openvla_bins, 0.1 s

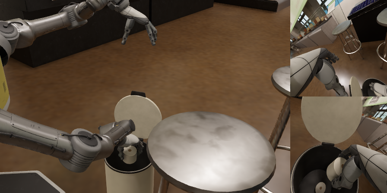R -77 271 1401, -5 80 60, 79 -33 51, 64, tips 12 11 134, 25 89 136, 6 92 136, -12 85 132. L -27 -224 1208, -1 87 49, -100 3 -9, 104, tips 9 10 133, 25 -112 135, 6 -113 135, -11 -113 131. Camera 1296, 1 -87 -49

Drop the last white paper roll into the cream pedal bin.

128 128 128 128 128 128 155 128 128 128 128 129 128 128 129 128 128 128 128 128 128 128 128 128 128 255 128 128 128 128 128 128 128 128 128 128 128 128
